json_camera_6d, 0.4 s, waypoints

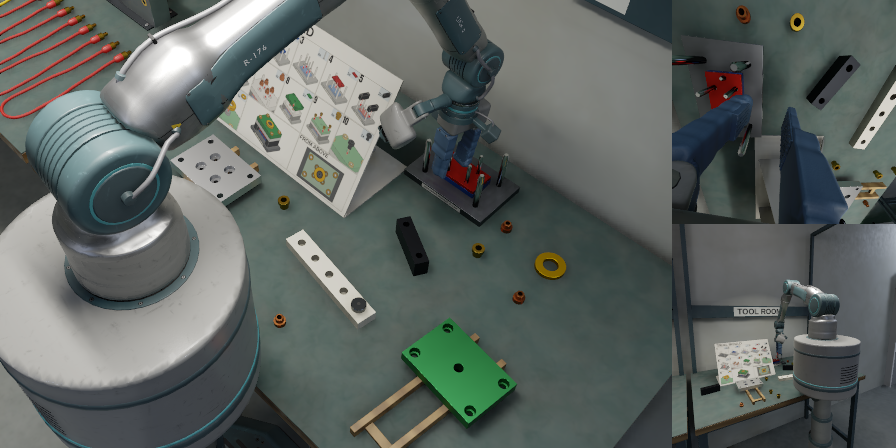R 197 -105 1385, -10 66 74, -83 36 -43, 40. Base. Camera 1156, 0 -62 -79
{"arm": {"position": [0.197, -0.105, 1.385], "rotation": [0.553, 0.655, -0.514, -0.827, 0.361, -0.430], "gripper": 0.040}, "base": [0.000, 0.000, 0.000]}

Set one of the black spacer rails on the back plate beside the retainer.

{"arm": {"position": [0.132, 0.004, 1.358], "rotation": [0.258, 0.758, -0.598, -0.949, 0.084, -0.303], "gripper": 0.040}, "base": [0.000, 0.000, 0.000]}
